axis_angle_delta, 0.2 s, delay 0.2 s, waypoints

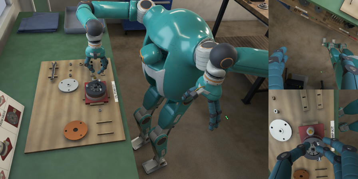R 400 -116 139, 1 -2 -100, -90 43 -2, 21, tips 0 -16 146, 12 31 147, -12 13 146. L 233 398 265, 1 0 -100, 0 -100 0, 126, tips 0 75 145, 12 -74 147, -12 -74 147. Base. Camera 720 665 822, -42 -58 -69, -85 53 7

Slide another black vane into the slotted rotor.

right position: 0.0 0.0 0.0; rotation: -0.06 0.08 -0.99 0.7; gripper: 2.2; thumb: 0.0 0.0 0.0; index: 0.0 0.0 0.0; middle: 0.0 0.1 0.0
left position: 0.0 0.1 -0.1; rotation: -0.38 0.92 0.12 0.6
base: 1.8 3.9 -11.6
